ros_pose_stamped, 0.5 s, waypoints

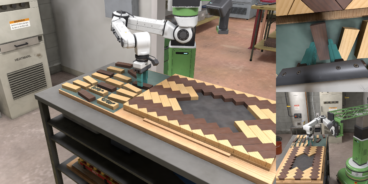R 620 -200 51, 0 0 -100, 91 -41 0, 34. Base. Camera 1833 -21 618, -88 -15 -45, -16 99 -2
pose: {position: {x: 0.6203, y: -0.1999, z: 0.0511}, orientation: {x: 0.840, y: 0.543, z: 0.001, w: 0.000}}
gripper: {position: 0.0343}
base: {forward: 0.0000, left: 0.0000, turn_left: 0.000}

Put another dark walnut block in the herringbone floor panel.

pose: {position: {x: 0.6253, y: -0.1917, z: 0.0846}, orientation: {x: 0.843, y: 0.538, z: 0.001, w: 0.001}}
gripper: {position: 0.0255}
base: {forward: 0.0000, left: 0.0000, turn_left: -0.001}
